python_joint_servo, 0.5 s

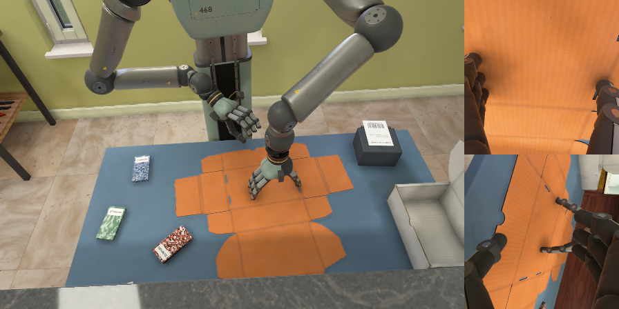R joints 4 40 -94 128 52 -29 2, 297 27 80, 68 56 -48, 37 31 88, 78, tips 0 -51 145, 23 45 146, 0 45 146, -23 45 146. L joints 86 17 -120 92 -59 -5 75, 484 79 19, 0 0 -100, 0 100 0, 126, tips 0 76 145, 23 -74 147, 0 -74 147, -23 -74 147. Torso joints 802. Base. Camera 1023 -93 858, -64 5 -77, 15 99 -6
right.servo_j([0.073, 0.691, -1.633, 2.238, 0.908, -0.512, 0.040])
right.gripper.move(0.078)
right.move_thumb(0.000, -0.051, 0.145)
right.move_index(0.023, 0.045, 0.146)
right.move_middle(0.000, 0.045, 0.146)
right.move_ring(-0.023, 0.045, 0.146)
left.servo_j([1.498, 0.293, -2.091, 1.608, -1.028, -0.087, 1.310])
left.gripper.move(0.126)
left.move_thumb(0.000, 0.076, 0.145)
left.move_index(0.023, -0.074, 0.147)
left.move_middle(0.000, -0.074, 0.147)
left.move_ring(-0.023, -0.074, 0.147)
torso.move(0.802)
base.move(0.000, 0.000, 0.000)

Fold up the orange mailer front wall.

right.servo_j([0.063, 0.658, -1.620, 2.189, 0.911, -0.540, 0.052])
right.gripper.move(0.070)
right.move_thumb(0.000, -0.045, 0.145)
right.move_index(0.023, 0.043, 0.146)
right.move_middle(0.000, 0.043, 0.146)
right.move_ring(-0.023, 0.043, 0.146)
